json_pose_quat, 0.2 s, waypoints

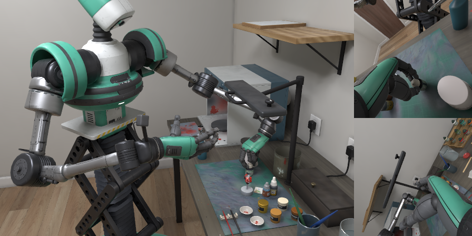R 451 -74 367, -19 97 15, 94 23 -26, 96, tips 15 -12 123, 21 106 124, 4 106 125, -13 107 122, -28 104 102. L 460 312 54, 2 -1 -100, 54 84 0, 17, tips 14 -29 124, 25 -59 125, 7 -62 125, -10 -43 56, -22 -42 51. Camera 890 -748 708, -56 74 -37, 81 59 -4
{"right": {"position": [0.451, -0.074, 0.367], "rotation": [0.645, -0.476, -0.443, -0.401], "gripper": 0.096, "thumb": [0.015, -0.012, 0.123], "index": [0.021, 0.106, 0.124], "middle": [0.004, 0.106, 0.125], "ring": [-0.013, 0.107, 0.122], "little": [-0.028, 0.104, 0.102]}, "left": {"position": [0.460, 0.312, 0.054], "rotation": [0.009, 0.280, 0.960, -0.002], "gripper": 0.017, "thumb": [0.014, -0.029, 0.124], "index": [0.025, -0.059, 0.125], "middle": [0.007, -0.062, 0.125], "ring": [-0.010, -0.043, 0.056], "little": [-0.022, -0.042, 0.051]}}

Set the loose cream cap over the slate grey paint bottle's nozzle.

{"right": {"position": [0.452, -0.073, 0.366]}, "left": {"position": [0.460, 0.312, 0.052], "rotation": [0.007, 0.279, 0.960, -0.002], "gripper": 0.019, "thumb": [0.014, -0.027, 0.124], "index": [0.025, -0.061, 0.125], "ring": [-0.010, -0.042, 0.056], "little": [-0.021, -0.041, 0.052]}}
